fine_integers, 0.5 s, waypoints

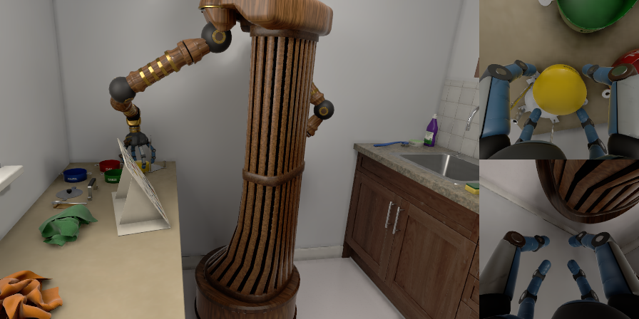R 131 -253 617, 24 1 -97, 81 54 21, 59, tips 0 -40 179, 39 0 178, 0 39 178, -39 0 178. L 620 224 845, -8 -3 -100, 37 93 -6, 126, tips 0 73 179, 72 0 179, 0 -73 179, -73 0 179. Base. Camera -817 1411 1447, 52 -80 -30, -83 -55 5
13069,-25280,61695,13962,25681,1796,5928,0,-3956,17883,3930,1,17832,2,3932,17848,-3932,2,17831,61966,22427,84525,-5789,-30088,674,12634,0,7287,17904,7248,37,17876,-15,-7307,17907,-7265,-45,17874,0,0,0

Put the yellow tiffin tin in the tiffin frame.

13059,-25291,61691,13956,25671,1806,5935,0,-3954,17888,3968,2,17844,2,3969,17861,-3969,2,17844,61855,22361,83532,-5791,-30135,667,12708,0,7319,17905,7297,37,17877,-15,-7357,17907,-7315,-45,17874,7,3,-3
